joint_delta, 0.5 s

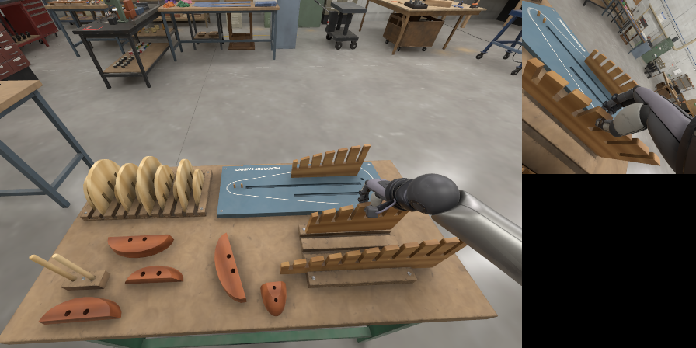R joints 127 93 57 126 -112 -63 37, 447 -291 192, 2 -1 -100, 100 1 2, 7, tips 13 29 104, 21 48 106, 6 49 105, -9 36 47. Torso joints 836. Base. Camera 130 -6 650, 69 -2 -72, -3 -100 0

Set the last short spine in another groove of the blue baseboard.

R431246468256505678565493t502518493i497491496m499491496r500500500
